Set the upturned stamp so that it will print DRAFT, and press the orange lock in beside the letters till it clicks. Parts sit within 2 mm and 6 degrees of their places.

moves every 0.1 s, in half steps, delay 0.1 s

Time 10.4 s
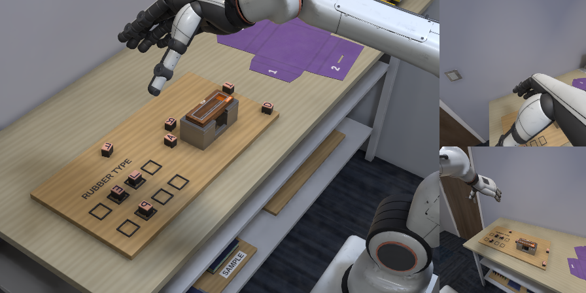C541 R474669497436571471462503592136t521485675i530648677m506649678r482650673l460647646e624650447

hold
R502500501 B504502500
B514505500
B523508500
B521508500
R497500501 B511505500
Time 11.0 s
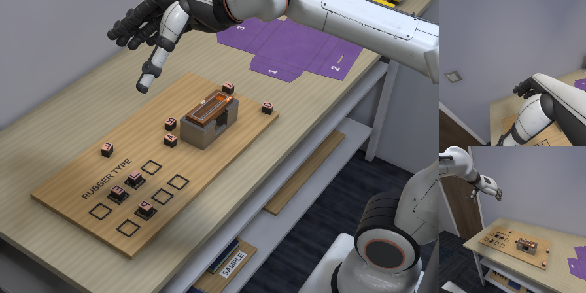C541 R466670499436571471462503592136t521484675i530648677m506649678r482650673l460647646e617650449

hold
hold
hold
hold
hold
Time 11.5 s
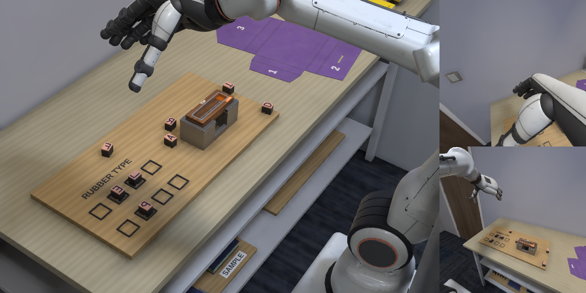C541 R466669499436571471462503592136t521484675i530648677m506649678r482650673l460647646e616650449

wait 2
Ri498500500m500488500r500497501
Ri496500500m500457491r500465500l501486506
Ri493500499m501425462r501423476l505444506
Ri493500499m503429441r503417439l510413476
Rm505459440r504446424l508427440
Rm503487470l505464437
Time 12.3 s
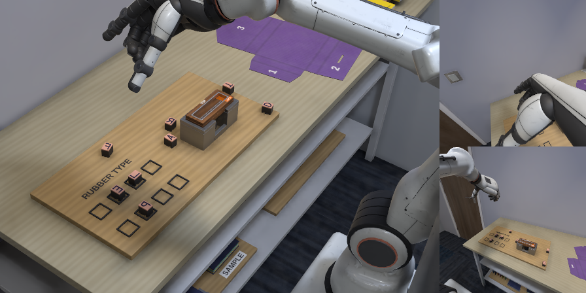C541 R466669499436571471462503592102t521484675i522648676m508568631r484563632l467571640e616650449

Rm500497489l501496461
Rm500499494r500501495l500501488
Rm500500494r500500498l501501496
Rl501500498
hold
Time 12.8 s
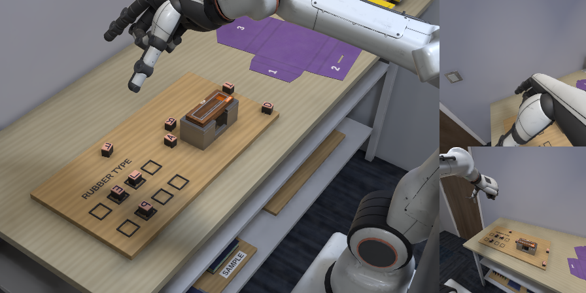C541 R466669499436571471462503592100t521484675i521648676m509562606r486557595l469555586e616650449

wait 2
R503502507t500505501i500488502
R506508513500498500500t500511501i500482502
R512518529501496498500t500512501i500483501
R517530547502494497500t500513500i500487500
R522540565502490497500t499512500i500488500
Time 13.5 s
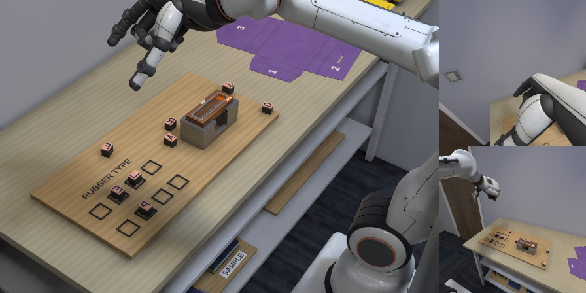C541 R467671502436571470460503592081t522494677i521631678m509562606r486557594l470555585e615650447

R526548577502488497500t499513500i500487500
R530552582502488497500t500513500i500487500
R528554581505488496500t500512500i500488500
R528556584506486494500t500511500i500488500
R529556586506486494500t500511500i500495500
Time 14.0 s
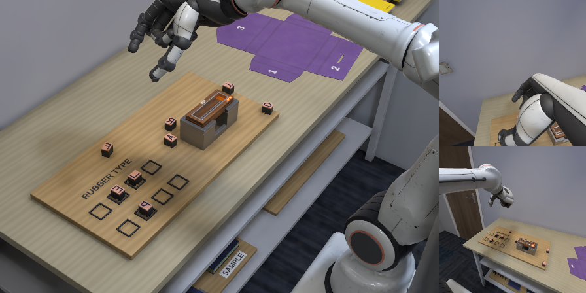C541 R474686524443574465449502586050t521515677i521610678m509562606r486557594l470555585e601647447

R528554584506486494500t500510500i500495500
R530554585506484494500t500510500i500497500
R530552582505484496500t501506499i501489499m500500498r500501499l500501498
R528556584505484496500t501500500i500499500m499500500r500501500l500501500
R528554581507484497500t500502500i500498500m500500501
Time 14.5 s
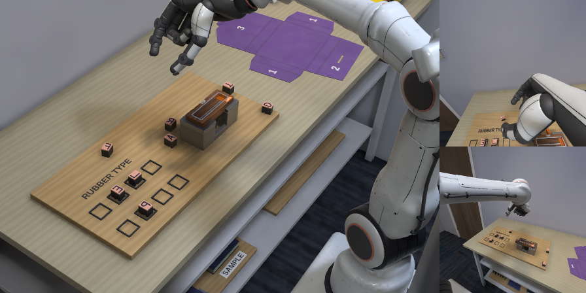C541 R482700545452578461438501578033t521528676i522603678m509562605r486557594l470555585e590645458

R528554584508484496500i499504501m500500501r500500501l500500501
R528554584508486496500t500502500
R530556585505486496500
R530554582505486496500
R528552581507486497500
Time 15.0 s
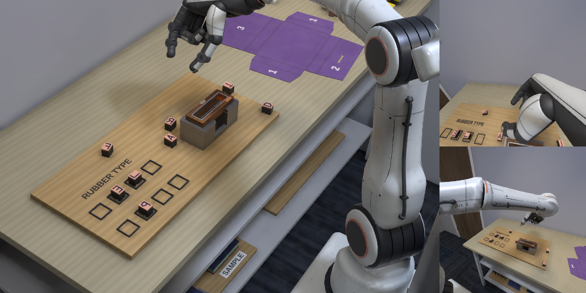C541 R490716569461582458426499567031t521530676i521603678m509562605r486557594l469556585e580648482

R530554582507488497500
R529554579506488499500
R523544566506490499500
R520536554506494499500
R512520532503498499500
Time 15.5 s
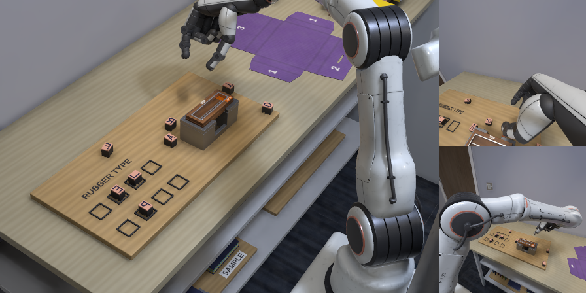C541 R498731592469585458418498557032t522530676i521603678m509562605r486557594l469556585e576659507

R506508513
R502500501503500499500
hold
hold
hold
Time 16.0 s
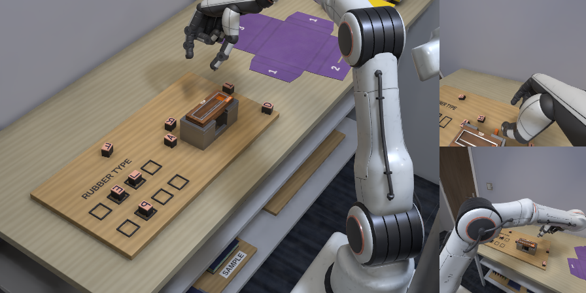C541 R499734595470586459417498556032t522530676i521603678m509562605r486557594l469556585e575660509

R501498498
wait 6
R501496496
R502494494
R502496497
hold
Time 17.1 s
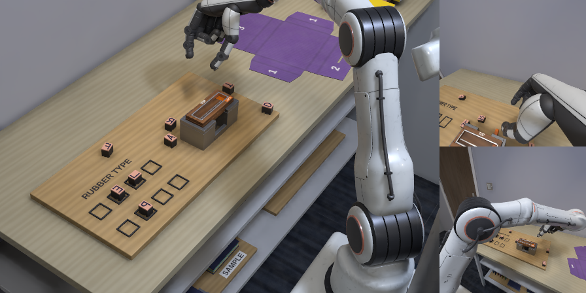C541 R499733595470586459417498556032t522530676i521603678m509562605r486557594l469556585e576660509

R501498498
hold
R503500499
R509506504
R522518510
R533530515
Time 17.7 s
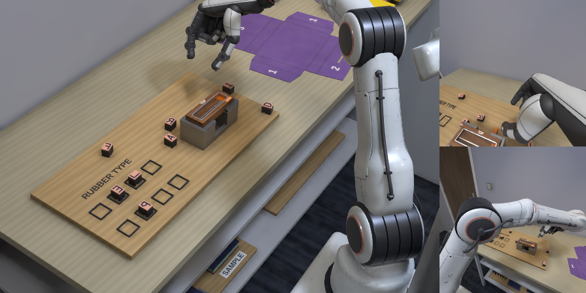C541 R501735596470586459417498556032t522530676i521603678m509562605r486557594l469556585e576660509

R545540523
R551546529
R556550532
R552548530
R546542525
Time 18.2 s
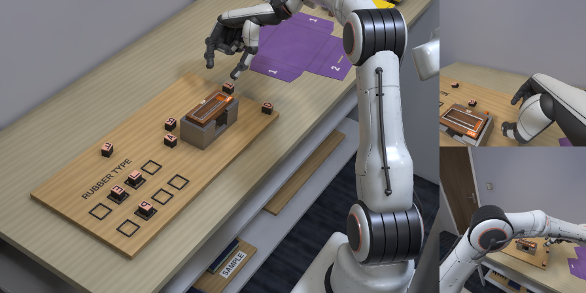C541 R514747604469586459417498556032t522530676i521603678m509562605r486557594l469556585e579665516

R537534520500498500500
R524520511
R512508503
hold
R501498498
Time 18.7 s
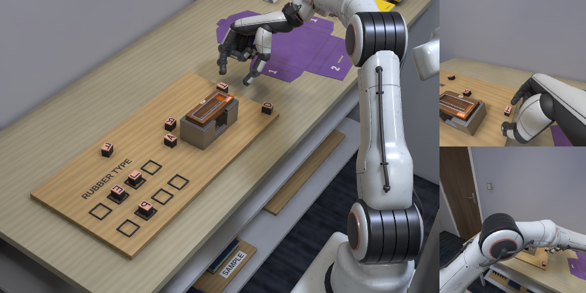C541 R521754608469585458417497555032t522530676i521603678m509562605r486557594l469556585e582670522

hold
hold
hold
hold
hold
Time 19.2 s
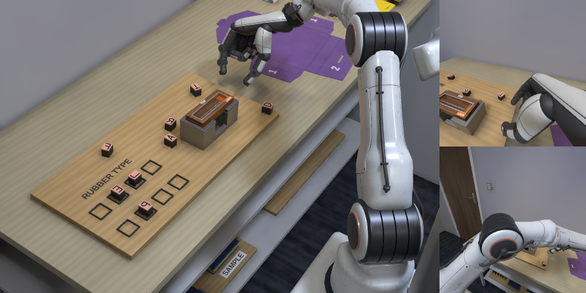C541 R521754608470586458417498555032t522530676i521603678m509562605r486557594l469556585e582670522

R495498497500502500500t500504500i500494499
R489498495500506500500
R476498493500512500500t500504500
R464498493502518501500t500499500i500501500
R455500492503524499500t500508499i501492499m500500499r500500498l501500498
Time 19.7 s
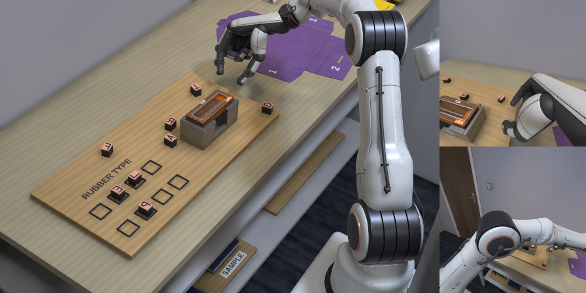C541 R515754607466585460422498562025t522533676i522599678m509561605r486557594l469556585e580667519

R451502491501530498500t500501500i500499500m500500501r500499500l501500500
R449506490500532500500t500507499i500493499m500500499r500500499l501500499
R450514488502532501500t501519495i502481495m500500496r500501497l500500497
R463524490503528499500t500503500i500497500m500501500r500501500l500499500
R478530493503520499500t499494502i499507502r500500501l500500501
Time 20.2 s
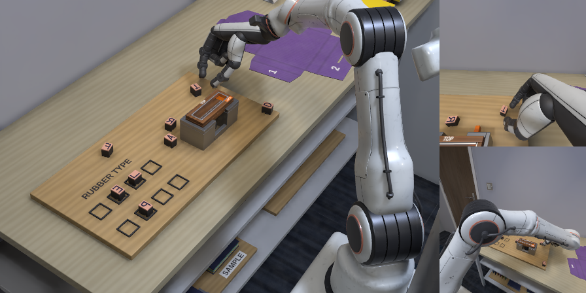C541 R503757606457585470440498580005t522547674i523585675m509561602r486558591l470556582e577662511

R489524495502510501500
R497514498i499507501
hold
R501500498
hold
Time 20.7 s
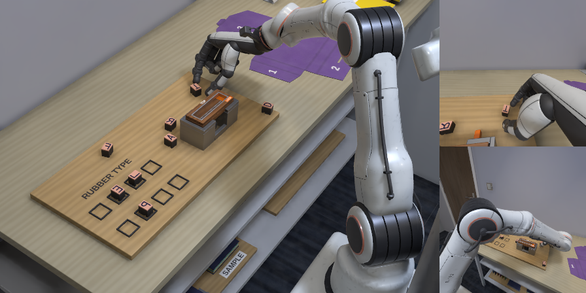C541 R500762606455585473445498584022t521536677i522597678m509562605r486557593l470556584e575661510

hold
Rt501505500i500498500
Rt501507500i500496500
Ri500496500
Rt500505500i500495500
Rt500505500i500495500
Rt500505500i500495500
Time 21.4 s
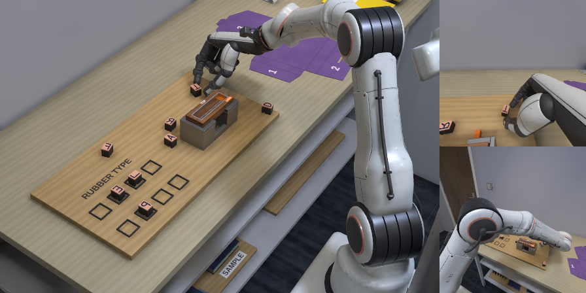C541 R500762606455585473445498584012t522544677i522592678m509562605r486557593l470556584e575661510

Rt500505500i500495500
Rt499505500i500495500
Rt499505500i500495500
Rt500505500i501495500
Rt500505500i500494500
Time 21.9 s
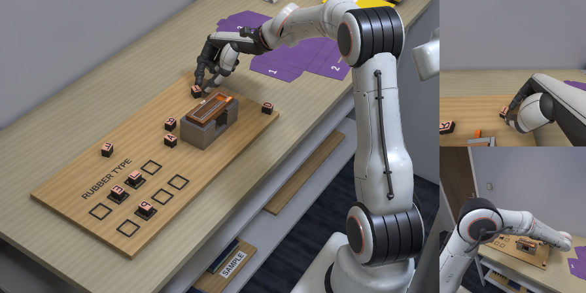C541 R500762606455585473445498584000t521552677i522584678m509562605r486557593l470556584e575661510

Rt500505500i500494500
Rt500505500i501494500
Rt500505500i501494500
Rt500502499i500497499
Rt500509497i501491497m500500498r500500498l500500499
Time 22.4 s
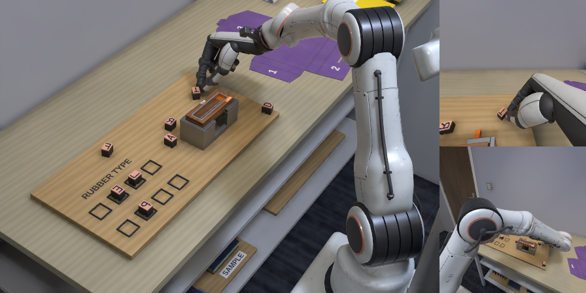C541 R500762606455585473445498584000t521558677i523577679m509562605r486557593l470556584e575661510

Rt501510497i502490497m500500495r500500496l501501496
Rt500505499i501495499r500500496
Rm500500495r500500496l501501496
Ri500496499m500500496r500501496l500500497
Rl500501497
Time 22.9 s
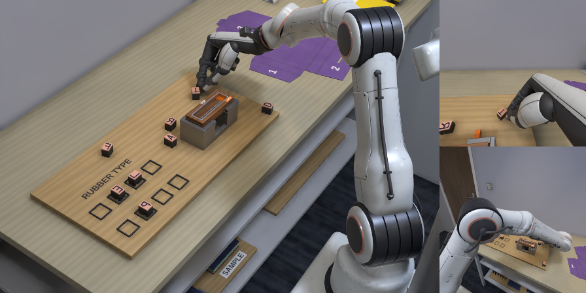C541 R500762606455585473445498584000t521558677i523576679m509562598r486557588l470557579e575661510

Rr499501498
Rt501504498i501496498l501500500
Ri501497499m500500501r499500500l500499501
Rt500504498i501497499r500500501
hold
Rm500500499r500501500l501500500
Rm500500499
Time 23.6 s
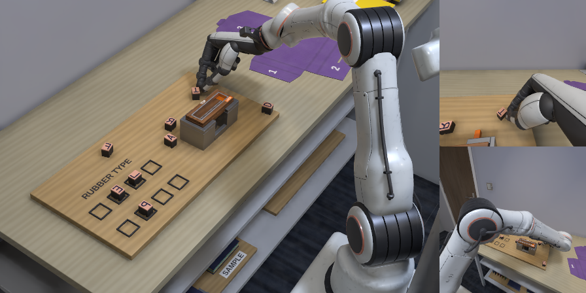C541 R500762606455585473445498584000t521558676i524576679m509562597r486558586l470557578e575661510

hold
hold
hold
hold
hold
Rr500500499
Rt500503499
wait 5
R501494498t500500499i500500499m500500501r500500501
R501486498501502498500t500488500i499512501m500500504r500500503l500500502
R499474497502508497500t500474501i498526502m500499507l501498504
R499464494503514495500t500472500i498525500m500500507r500500503l501498504
R500458493504520493500t500481500i498518499m500499504r500500503l501499504
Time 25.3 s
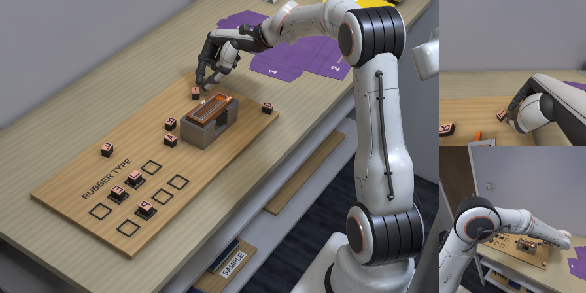C541 R500758606456586476449498586015t521541677i522593680m509562602r486558589l470555581e575658506

R499456490506526492500m500500502r500500503
R495464482504526491500r500500503
R491474477504524491500i500501500r500499502
R491490475504522491500t500501500r500499502
R489502473503520492500
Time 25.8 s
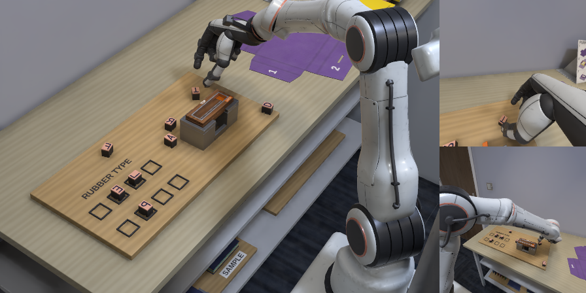C541 R499750603458590489470497595034t521528676i521605679m509562605r486558593l470555584e576651491

R489512476503516492500
R492512480502514494500
R494510484501510496500
R496508488501508496500
R497504493
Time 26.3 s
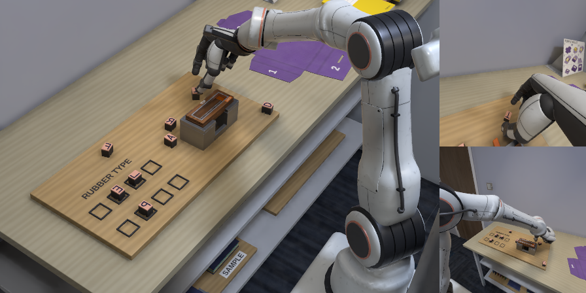C541 R497753598462592496483497598033t521529676i521605679m509562605r486557594l470555584e575650487

hold
R501500498
hold
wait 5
R499502504t500505500i500495500
R498508511
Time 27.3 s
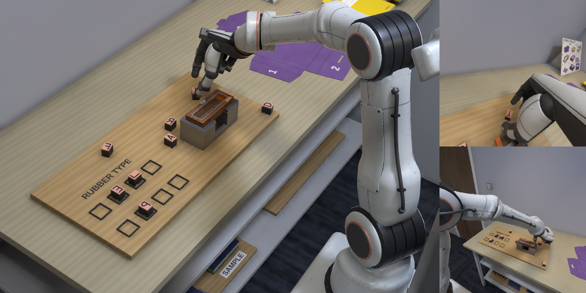C541 R497754598463593497484497599033t521529676i521605679m509562605r486557594l470555584e574650487

R498518513i500495500
R498526513500502500500t500504500i500495500
R499528509i500495500
R501524503t500503500i500495500
R500516500t500504500i500495500
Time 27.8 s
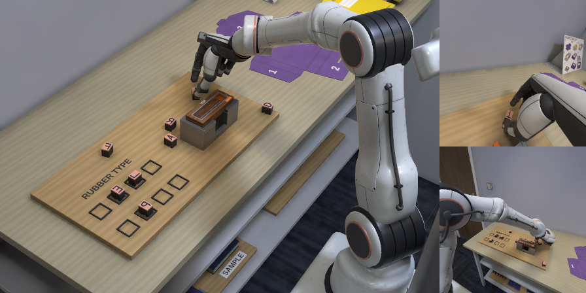C541 R496759601463593496485498599023t521536676i522598679m509562605r486557594l470555584e572652491

R501510498i500495500
Rt500504500i500494500
Rt500504500i500494500
Rt500504500i500494500
Rt500504500i501494500
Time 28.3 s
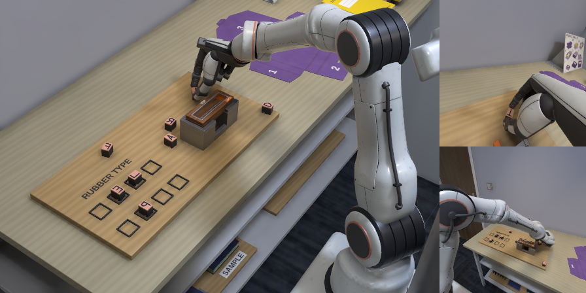C541 R496762601463593497485498599014t521541677i522590679m509562605r486557594l470555584e572652492

Rt500504500i501494500
Rt500503499i501495498
Rt500510497i501489496m500500497r500500497l500501498
Rt501517495i502483494m500499495r500500496l501500496
Rt502519495i503482494r500500496l501501496
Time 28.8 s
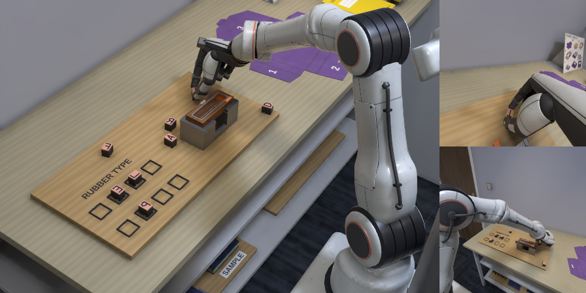C541 R496762601463593497485498599009t521543676i522584678m509562604r486557593l470556583e572652492

R501492498t502519495i503482494m500500495r500500496l501501496
R501486498i503481494m500500495r500500496l501501496
R501480498500502500500r500500496
R501478498500506500500m500500496r499501496l500501497
R499478497500510500500m500500496r499501496l500501497
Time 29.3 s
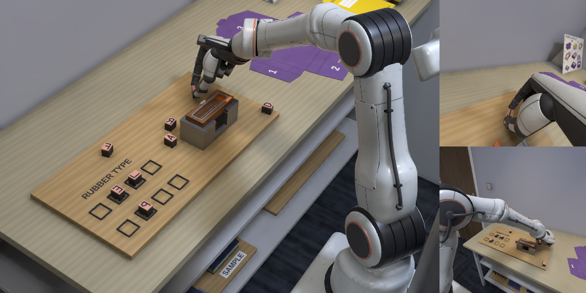C541 R496760601463593497486498599008t521544676i522584678m509561597r486557587l471557577e572652491

R499482497500512500500
R501482498500514500500t503519494m500500496r500501496l500501497
R502482497500516500500
R501480496500518500500m500501497r500502498l500501498
R501480496500520500500
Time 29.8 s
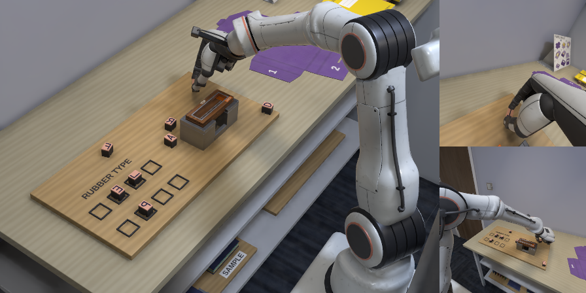C541 R496755601462593501498498600008t522544676i522584679m510562592r486558581l469558573e573651488

R501476496500524500500m500502498r499502499l500501499
R500474493500528500500
R501470491501532498500
R501470488501536498500
R500470486500536500500
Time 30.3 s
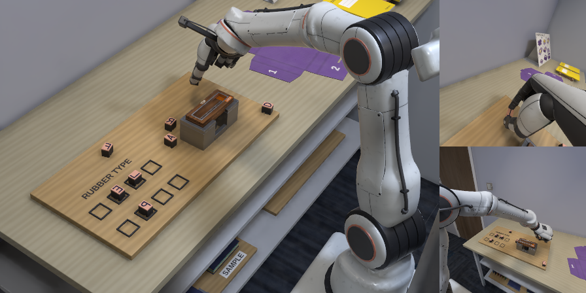C541 R496748600464593510522498598009t522544676i522584679m510564589r485560580l469560572e572649483

R501472481500536500500
R502476479499536497500
R501478477499536497500
R499482476500534500500
R500486474500536500500
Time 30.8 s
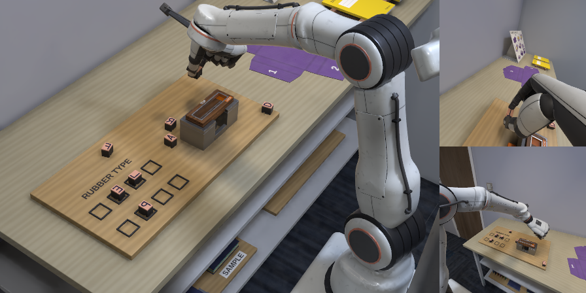C541 R497741596470593523554497584009t522544676i522584679m510564589r485560580l469560572e570649480

R502488472498536499500
R500490471498536499500
R500490471497536501500
R502494472497534501500
R500496471498536499500
